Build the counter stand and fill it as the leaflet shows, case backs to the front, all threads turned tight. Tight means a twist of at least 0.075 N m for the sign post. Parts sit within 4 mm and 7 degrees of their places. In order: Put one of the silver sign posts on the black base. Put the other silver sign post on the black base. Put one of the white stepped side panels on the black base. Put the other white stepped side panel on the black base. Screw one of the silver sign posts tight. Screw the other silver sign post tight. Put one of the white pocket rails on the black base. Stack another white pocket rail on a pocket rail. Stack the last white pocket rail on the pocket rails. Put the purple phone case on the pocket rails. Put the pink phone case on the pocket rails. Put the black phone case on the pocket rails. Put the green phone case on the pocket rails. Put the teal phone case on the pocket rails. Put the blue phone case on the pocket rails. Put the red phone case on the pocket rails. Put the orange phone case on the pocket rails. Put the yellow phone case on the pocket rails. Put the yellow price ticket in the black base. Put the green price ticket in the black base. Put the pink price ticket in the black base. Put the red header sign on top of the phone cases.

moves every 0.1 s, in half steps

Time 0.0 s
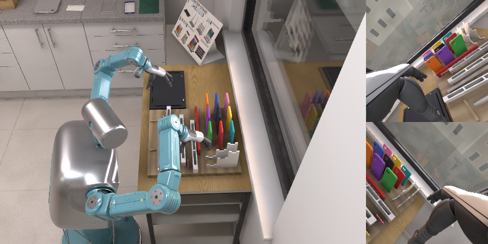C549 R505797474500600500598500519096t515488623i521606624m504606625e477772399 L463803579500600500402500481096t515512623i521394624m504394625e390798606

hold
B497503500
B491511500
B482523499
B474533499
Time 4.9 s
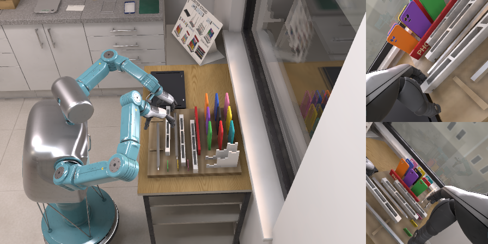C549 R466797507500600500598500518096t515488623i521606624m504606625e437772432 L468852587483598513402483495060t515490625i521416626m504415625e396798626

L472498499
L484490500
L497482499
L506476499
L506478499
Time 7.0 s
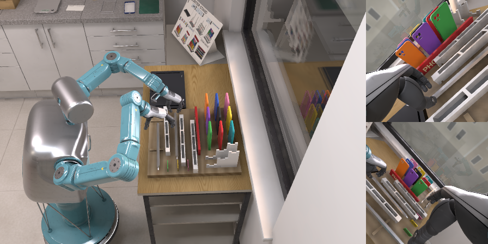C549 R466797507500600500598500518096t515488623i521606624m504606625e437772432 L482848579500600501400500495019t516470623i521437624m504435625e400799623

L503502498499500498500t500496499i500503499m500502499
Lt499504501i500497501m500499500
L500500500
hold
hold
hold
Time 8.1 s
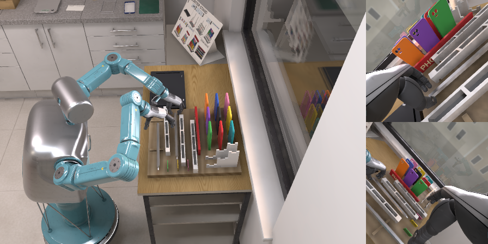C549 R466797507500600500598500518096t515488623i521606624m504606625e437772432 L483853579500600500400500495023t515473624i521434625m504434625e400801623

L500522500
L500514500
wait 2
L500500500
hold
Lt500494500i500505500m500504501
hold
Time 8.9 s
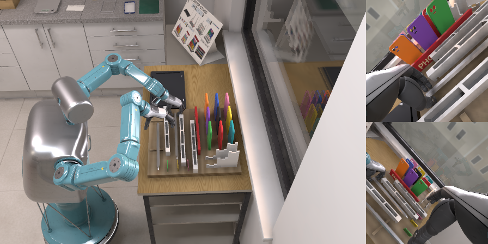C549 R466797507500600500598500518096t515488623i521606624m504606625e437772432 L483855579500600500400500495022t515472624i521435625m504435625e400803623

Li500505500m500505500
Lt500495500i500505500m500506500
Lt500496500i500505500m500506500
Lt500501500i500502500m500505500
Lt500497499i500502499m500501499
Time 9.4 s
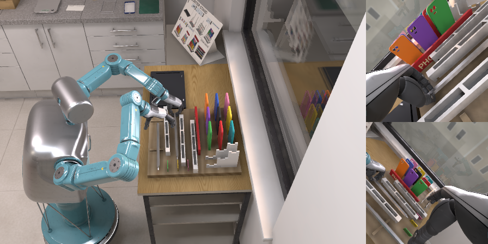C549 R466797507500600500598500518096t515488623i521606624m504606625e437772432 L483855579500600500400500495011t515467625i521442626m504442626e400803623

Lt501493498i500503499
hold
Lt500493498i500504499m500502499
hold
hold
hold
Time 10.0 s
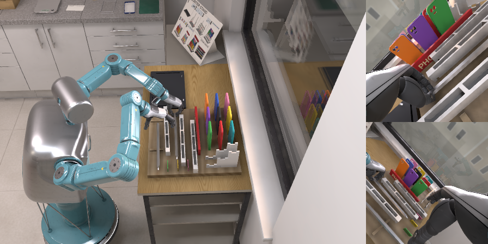C549 R466797507500600500598500518096t515488623i521606624m504606625e437772432 L483855579500600500400500495009t515466624i521442626m504441625e400803623

L501502518
L503502535
L506502547
L505502550500502500500
L504502553e481500515
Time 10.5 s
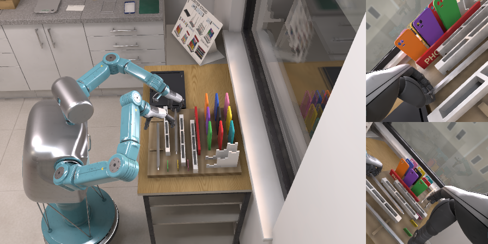C549 R466797507500600500598500518096t515488623i521606624m504606625e437772432 L483855589500600500400500496009t515466624i521442626m504441625e397804626

L506502556502502499500e480498513
L507502558502502499500
L505502559500504500500
L504502557
L507502558500502500500
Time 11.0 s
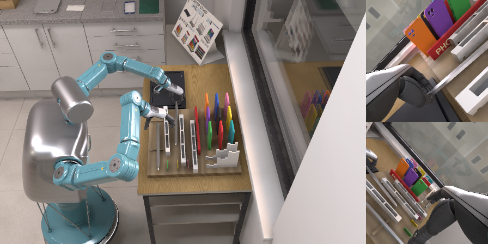C549 R466797507500600500598500518096t515488623i521606624m504606625e437772432 L485855603500600500400500499009t515466624i521442626m504441625e393804629

L507502558500502500500
L505502559500504500500
L505500559
L506500556500502500500
L506500552500502500500
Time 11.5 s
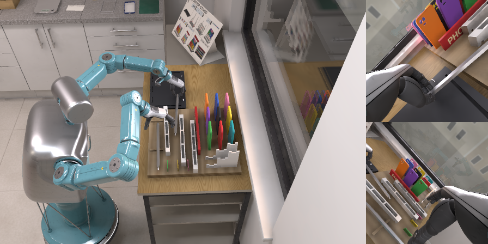C549 R466797507500600500598500518096t515488623i521606624m504606625e437772432 L486856618500600500400500501009t515466624i521442626m504441625e391806630

L505500543502502499500
L503500526502502499500
Le500494500
hold
L500498500
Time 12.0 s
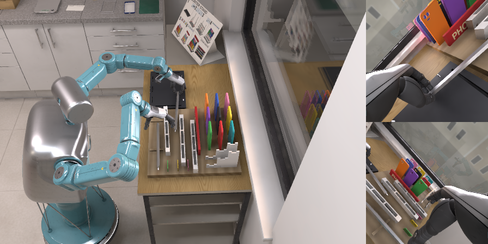C549 R466797507500600500598500518096t515488623i521606624m504606625e437772432 L486855623500600501400500502008t515465624i521442626m504442625e390806630

hold
Lt501497499i500502499m500501499
Lt500501500i500499500m500499500
hold
Lt500502500i500498500m500498500
Lt500502500i500498500m500497500
Lt500503500i500497500m500497500
Lt500506500i500493500m500494500
Lt500505500
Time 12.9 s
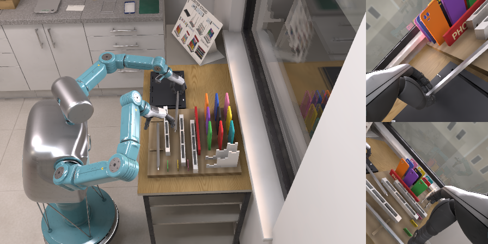C549 R466797507500600500598500518096t515488623i521606624m504606625e437772432 L486855623500600501400500502020t515471624i522436626m504436625e390806630

Lt500503500i500496500
hold
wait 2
L500480500
L500462500
L502456499
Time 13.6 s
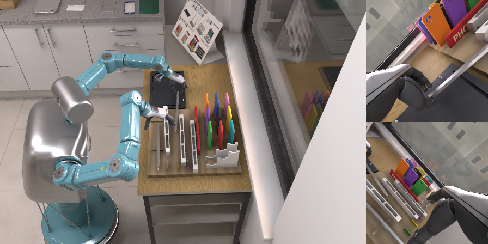C549 R466797507500600500598500518096t515488623i521606624m504606625e437772432 L486852623500600501400500502024t515473624i522434626m504434625e390805630

L502464499
L500478500
hold
hold
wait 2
Lt500504501i499494501m500504498
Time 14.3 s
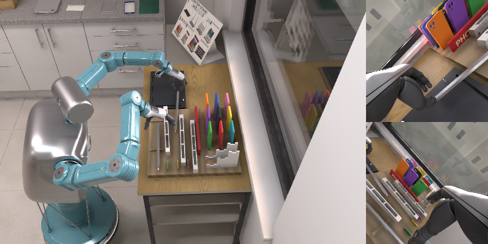C549 R466797507500600500598500518096t515488623i521606624m504606625e437772432 L486847623500600501400500502024t515473624i522434626m504434625e391803630

Lt500516502i498481502m501516486
Lt500529501i496471501m501521469
Lt501533498i495471498m501518460
Lt501525497i496479496m501506466
Lm501501481
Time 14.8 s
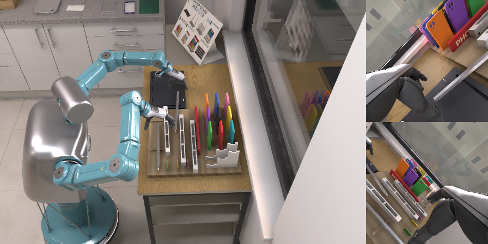C549 R466797507500600500598500518096t515488623i521606624m504606625e437772432 L486847623500600501400500502064t515507624i516399625m506457583e391803630

Lm501500492
Lm500500497
Lt500498501i500503501
L501502493t499492501i499508501
L499504487t499489501i499512501
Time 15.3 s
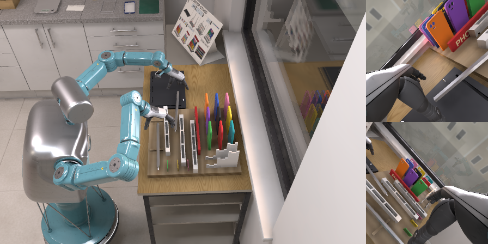C549 R466797507500600500598500518096t515488623i521606624m504606625e437772432 L486847623500600501400500502068t515510624i516399625m506456575e391803630

L499504482t500487501i500512499
L499504482i500512492
L499504482i500513484
L499504482t500499497i501511484
L498504480t500495493i501510490
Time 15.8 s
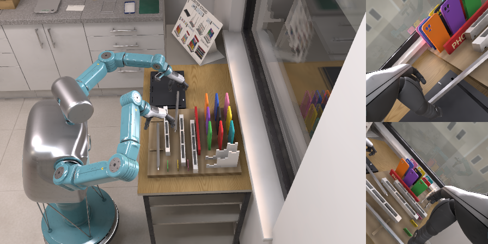C549 R466797507500600500598500518096t515488623i521606624m504606625e437772432 L486848618500600501400500502043t515496625i515421611m506456575e391804630

L500506479t500490486i502510497
L499506478t501489484i501506500
L499506473498502501500t501490488i501505500
L498506471t501491494i500504500e499494498
L498506471t500491498
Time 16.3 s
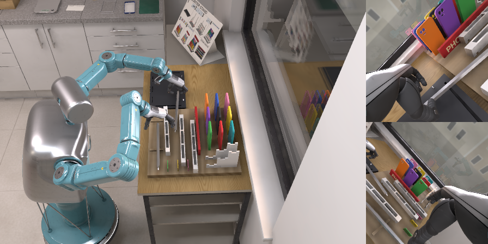C549 R466797507500600500598500518096t515488623i521606624m504606625e437772432 L486849612500600500400500503022t517481607i517431608m506456575e392803630

L499506473t500496499
L499508473
L500508470t500498500
L500506470t501497500
L498506471500502500500t500499500
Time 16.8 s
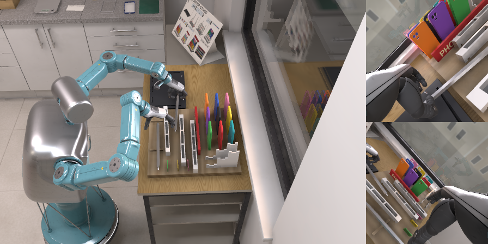C549 R466797507500600500598500518096t515488623i521606624m504606625e437772432 L486851604500600500400500503015t517475607i517433608m506456574e393803629

L499506473t500499499i500503499m500500498
L499506473t500498500i500501500m501500500
L499506473i500502499
L499506473i500499500m500500501
L499506473
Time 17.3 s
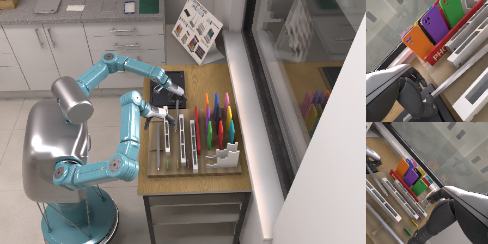C549 R466797507500600500598500518096t515488623i521606624m504606625e437772432 L486852598500600500400500504013t517473606i517435607m507456574e395804628

L498506476
L499506482
L499504487
L499504487e503490496
L499502487e503490496
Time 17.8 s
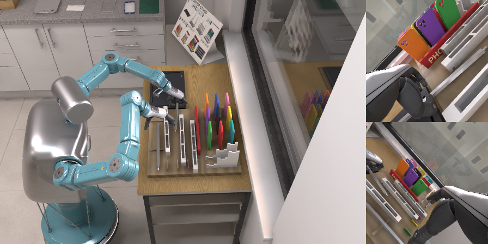C549 R466797507500600500598500518096t515488623i521606624m504606625e437772432 L485854592500600500400500504012t517472607i517434608m506456574e396803626

L499500487e503498498
L499504487
L500504488500502500500
hold
L498500497
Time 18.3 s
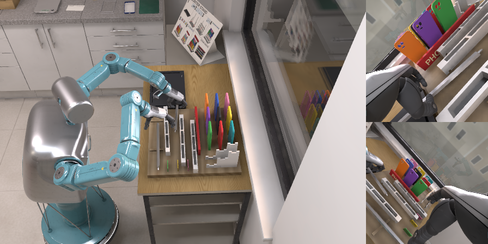C549 R466797507500600500598500518096t515488623i521606624m504606625e437772432 L485854589500600500400500505012t517472607i517434608m506456574e397803626

hold
hold
hold
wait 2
L501510502
L501520502
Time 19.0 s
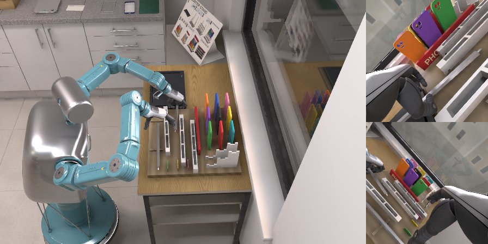C549 R466797507500600500598500518096t515488623i521606624m504606625e437772432 L485856589500600500400500505012t517472607i517434608m506456574e397803626

L501526502
L500524500
L500516500
hold
hold
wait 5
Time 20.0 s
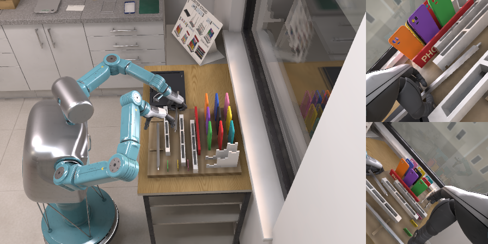C549 R466797507500600500598500518096t515488623i521606624m504606625e437772432 L485860589500600500400500505012t517472607i517433608m506456574e397805626

Lt501495500i501505500
hold
Li500505500
Lt500498500i500505500
Lt499504500i500505500
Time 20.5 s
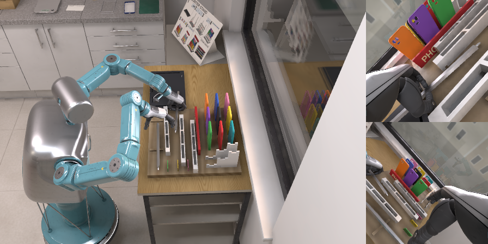C549 R466797507500600500598500518096t515488623i521606624m504606625e437772432 L485860589500600500400500505004t518468607i518440608m506457574e397805626

Lt500504500i501505500
Lt500501499i500501499
Lt501496498i501502498m500500499
Lt501492497i501504497m500500497
hold
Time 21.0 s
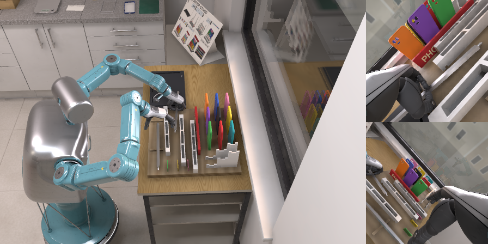C549 R466797507500600500598500518096t515488623i521606624m504606625e437772432 L485860589500600500400500505003t518467605i519443607m506456572e397805626

Lt500497500i500503500m500500497
L502500499i500503499m500500497
Lt500497499i500504498m500500497
Lt500496498i501506498m500500497
hold
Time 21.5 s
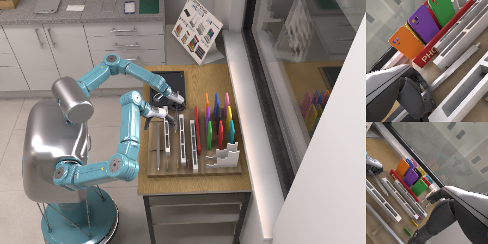C549 R466797507500600500598500518096t515488623i521606624m504606625e437772432 L485860589500600500400500505002t518467606i519443608m506456568e397805626

L500496500t500494497i501507497m500500497
L500474500
L503444501
L501412502t500493497i501508496m500499498e496464497
L501400502498498497500e494454497
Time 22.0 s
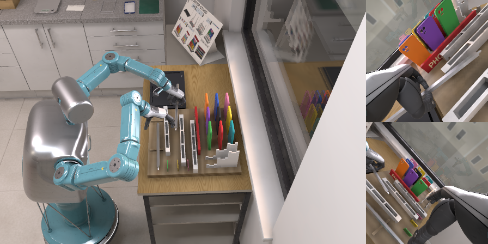C549 R466797507500600500598500518096t515488623i521606624m504606625e437772432 L486847590500600500400500505002t518466607i518443608m506456565e397801626

L503412514495490487500e482470508
L505440529493482479500e470490519
L505466538490478474500
L507480537488478470500
L507488537488478470500
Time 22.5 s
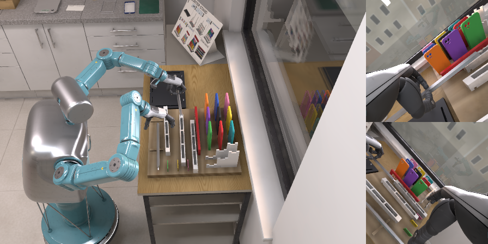C549 R466797507500600500598500518096t515488623i521606624m504606625e437772432 L488834597522597494403521487002t518466607i518443609m506455564e390799630

L508490539488478470500i502508495m500500499
L505490538489476472500
L505492538489476472500
L507490537490478469500
L509492536490478469500
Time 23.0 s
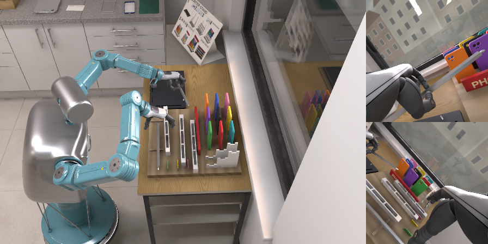C549 R466797507500600500598500518096t515488623i521606624m504606625e437772432 L491832607549587492417543465002t518467607i519443609m506455563e382805635

L507492537488476470500
L507490537488476470500
L509490536488476470500
L509492536490476469500
L509492536490476469500
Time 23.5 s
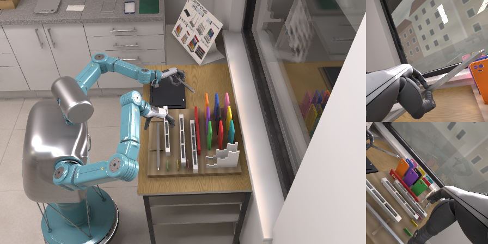C549 R466797507500600500598500518096t515488623i521606624m504606625e437772432 L494829617571570497440558445002t518467607i519443609m506455563e378811636

L509492536488478470500e502516499
L508492535488478470500
L508492535491476471500
L510492534491476471500
L511490535488476470500
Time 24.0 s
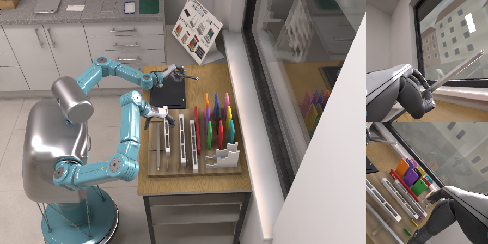C549 R466797507500600500598500518096t515488623i521606624m504606625e437772432 L496826627587549508470564429002t518467607i519443609m506455563e380817635

L511492535488476470500
L511492535488476470500
L510494534488476470500
L510492534490476469500
L511492535491476471500
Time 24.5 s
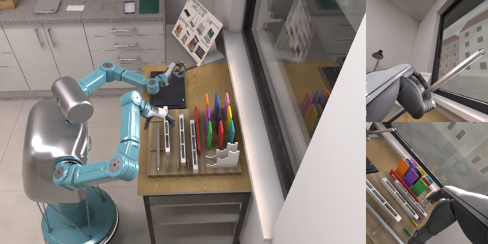C549 R466797507500600500598500518096t515488623i521606624m504606625e437772432 L499823636594525523504560420002t518467607i519443609m506455563e387823631

L512492534489478472500e537514475
L512492534488478470500e540510473
L511492533490476469500
L513494532489476472500
L512498530491480475500
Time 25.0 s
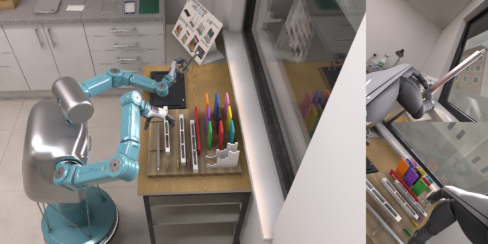C549 R466797507500600500598500518096t515488623i521606624m504606625e437772432 L502820646591504541534547419002t518467607i519443609m506455563e397827624

L506516519493486483500e525530468
L502530508e511538475
L501526502499498498500e502526487
hold
hold
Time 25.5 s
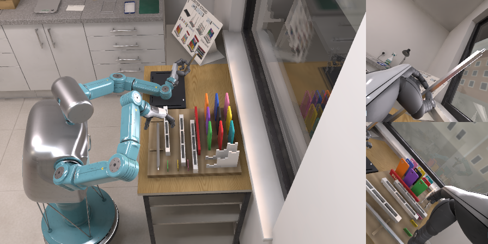C549 R466797507500600500598500518096t515488623i521606624m504606625e437772432 L503825648589500545541543419002t518467607i519443609m506455563e401833619

hold
hold
hold
Lt501494497i501508494m499502501
hold
hold
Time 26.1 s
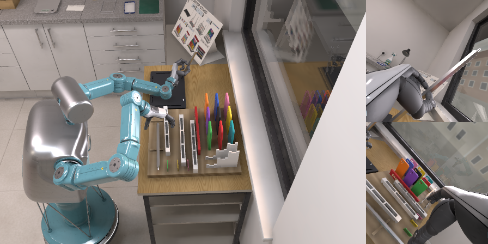C549 R466797507500600500598500518096t515488623i521606624m504606625e437772432 L503825648589500545541543419001t518467607i519444608m506457564e401833619

Lm500502501
hold
Lm500501501
hold
hold
hold
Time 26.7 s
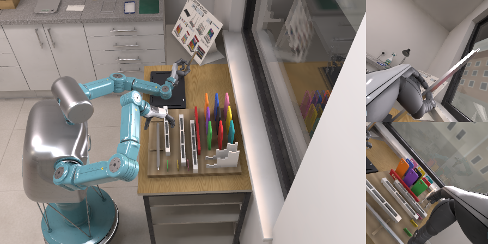C549 R466797507500600500598500518096t515488623i521606624m504606625e437772432 L503824648589500545541543419001t518467607i519444608m506459565e401833619

L498502501506504494500
L499502503512506489500e494520497
L499502503512508489500e493528495
L499502503511506491500
Le497514495
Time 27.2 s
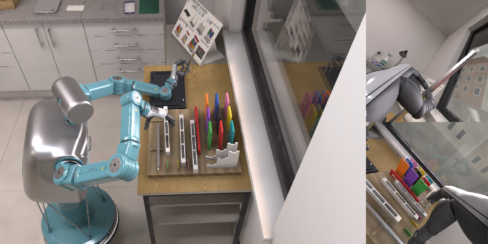C549 R466797507500600500598500518096t515488623i521606624m504606625e437772432 L503825648591490540540547421001t518467607i519444608m506459565e399837618

hold
hold
hold
hold
hold
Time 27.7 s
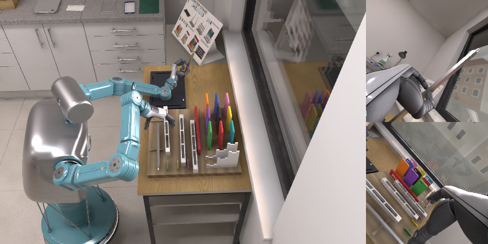C549 R466797507500600500598500518096t515488623i521606624m504606625e437772432 L503825648591489540540548422001t518467607i519444608m506459565e399838618

hold
L498500501
L497500504501500497500
L495500507
L494500510
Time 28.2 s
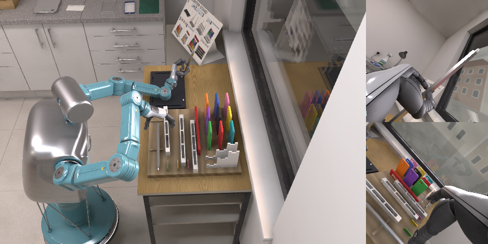C549 R466797507500600500598500518096t515488623i521606624m504606625e437772432 L502825649591488540541547422001t518467607i519444608m506459565e399838618

L493500513e491508505
L493500513e490510503
L495502512e490508503
L493500513497500499500e492506502
L487496526485500494500e489510504
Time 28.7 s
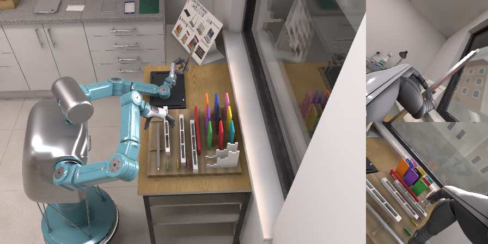C549 R466797507500600500598500518096t515488623i521606624m504606625e437772432 L501825652591488540541547421001t518467607i519444608m506459565e397840619

L481488536474500487500e488512502
L483490535472500486500e489512501
L487492526477500488500e495510498
L491496521481500490500e496508500
L490496519482500492500e496508500
